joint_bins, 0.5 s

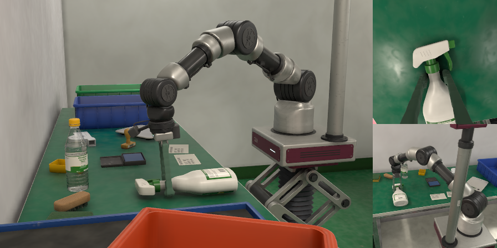R joints -34 58 -2 61 3 64 30, 581 369 874, -8 -1 -100, 2 -100 1, 42. Torso joints 182. Camera 745 1422 1269, -20 -96 -20, -98 20 0

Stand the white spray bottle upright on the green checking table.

128 128 128 127 128 129 128 1 128
